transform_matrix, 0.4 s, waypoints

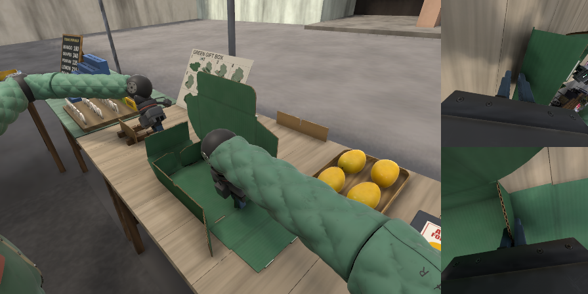R 642 -125 17, 26 0 -97, 0 -100 0, 3. L 614 220 71, 0 -55 -84, -1 -84 55, 16. Base. Camera 298 -484 513, 53 66 -53, 76 -65 -5
right matrix: 0.966 -0.001 0.260 0.642 -0.001 -1.000 -0.003 -0.125 0.260 0.003 -0.966 0.017; gripper: 0.003
left matrix: 1.000 -0.006 -0.002 0.614 -0.006 -0.837 -0.547 0.220 0.001 0.547 -0.837 0.071; gripper: 0.016
base: 0.000 0.000 0.000

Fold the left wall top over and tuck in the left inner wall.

right matrix: 0.966 0.005 0.259 0.642 0.006 -1.000 -0.001 -0.125 0.259 0.002 -0.966 0.003; gripper: 0.000
left matrix: 1.000 -0.005 -0.003 0.615 -0.006 -0.751 -0.660 0.189 0.001 0.660 -0.751 0.074; gripper: 0.060
